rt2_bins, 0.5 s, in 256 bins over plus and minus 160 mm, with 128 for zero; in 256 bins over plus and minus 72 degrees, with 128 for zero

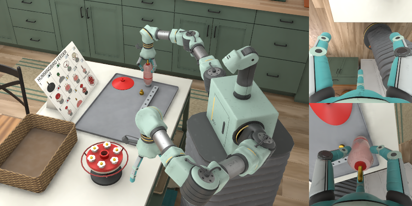R 228 -786 132, 0 0 -100, -100 -5 0, 52, tips 0 -34 146, 29 17 146, -29 17 146. L 429 142 324, 0 0 -100, 0 -100 0, 142, tips 0 82 147, 71 -41 147, -71 -41 147. Base. Camera 633 1031 1362, -19 -76 -63, -97 23 1

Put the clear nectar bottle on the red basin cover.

0 157 183 164 128 128 156 188 128 128 128 128 128 128 128 129 128 128 128 128 128 128 128 0 128 128 128 128 128 128 128 128 128 128 128 128
